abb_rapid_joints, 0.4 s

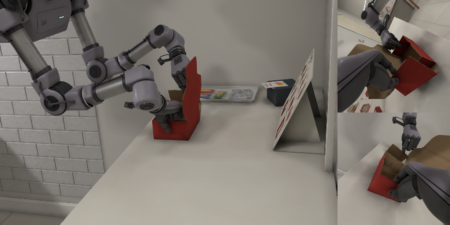R joints 19 -3 90 48 -93 -69, 511 -90 46, 5 26 -97, 18 95 26, 0, tips 15 39 124, 21 53 125, 5 44 63, -12 43 55, -28 40 51. L joints 15 -8 107 34 -92 -83, 534 105 112, 45 -9 -89, -6 99 -13, 0, tips 13 -36 123, 21 -49 125, 5 -45 63, -12 -43 56, -28 -40 51. Torso joints 477. Base. Camera 931 -1390 588, -29 90 -34, 96 28 -8
T_ROB_R: MoveAbsJ [18.6,-3.3,89.9,47.6,-93.0,-68.9], vmax, fine, tool0;
T_ROB_R: g_MoveTo 0.0;
T_ROB_R: Set_thumb [14.8,38.6,123.7];
T_ROB_R: Set_index [20.9,53.1,125.2];
T_ROB_R: Set_middle [5.0,44.5,62.6];
T_ROB_R: Set_ring [-11.8,42.9,55.3];
T_ROB_R: Set_little [-27.7,40.0,50.6];
T_ROB_L: MoveAbsJ [14.6,-8.3,107.4,34.1,-91.7,-83.1], vmax, fine, tool0;
T_ROB_L: g_MoveTo 0.0;
T_ROB_L: Set_thumb [13.3,-36.5,123.3];
T_ROB_L: Set_index [20.6,-49.3,124.7];
T_ROB_L: Set_middle [5.0,-45.2,63.2];
T_ROB_L: Set_ring [-11.8,-43.4,55.8];
T_ROB_L: Set_little [-27.7,-40.1,50.5];
Set_torso [477.0];
Set_base [0.0,0.0,0.0];

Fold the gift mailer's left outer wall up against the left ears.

T_ROB_R: MoveAbsJ [18.3,-3.4,89.1,47.4,-92.5,-69.6], vmax, fine, tool0;
T_ROB_R: Set_thumb [18.0,56.4,117.2];
T_ROB_R: Set_index [18.9,30.8,114.0];
T_ROB_R: Set_middle [5.0,44.5,62.5];
T_ROB_R: Set_ring [-11.8,43.0,55.3];
T_ROB_R: Set_little [-27.4,39.6,51.4];
T_ROB_L: MoveAbsJ [14.6,-8.0,107.3,34.9,-91.6,-83.1], vmax, fine, tool0;
T_ROB_L: Set_thumb [13.2,-34.7,123.2];
T_ROB_L: Set_index [20.7,-50.9,124.0];
T_ROB_L: Set_middle [5.0,-45.2,63.1];
T_ROB_L: Set_ring [-11.7,-43.4,55.7];
T_ROB_L: Set_little [-27.7,-40.2,50.5];
